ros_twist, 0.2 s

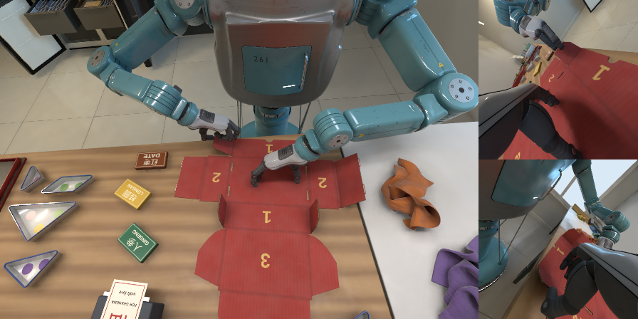R 376 -149 42, 0 8 -100, -3 100 8, 27, tips 18 18 106, 16 75 108, 6 44 75. L 486 18 16, 19 -1 -98, -9 100 -3, 96, tips 14 10 123, 21 -98 126, 4 -106 126. Base. Camera 808 -10 633, -52 -11 -84, -10 99 -7

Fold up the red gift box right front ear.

right_twist: {linear: {x: -0.003, y: 0.097, z: 0.039}, angular: {x: 0.00, y: 0.00, z: 0.00}}
right_gripper: {position: 0.022}
right_thumb: {thumb_x: 0.000, thumb_y: 0.000, thumb_z: 0.000}
right_index: {index_x: 0.000, index_y: 0.000, index_z: 0.000}
right_middle: {middle_x: 0.000, middle_y: 0.000, middle_z: 0.000}
left_twist: {linear: {x: 0.000, y: 0.000, z: 0.000}, angular: {x: 0.00, y: 0.00, z: 0.00}}
left_gripper: {position: 0.081}
left_thumb: {thumb_x: 0.000, thumb_y: 0.000, thumb_z: 0.000}
left_index: {index_x: 0.000, index_y: 0.000, index_z: 0.000}
left_middle: {middle_x: 0.000, middle_y: 0.000, middle_z: 0.000}
cmd_vel: {linear: {x: 0.000, y: 0.000}, angular: {z: 0.00}}
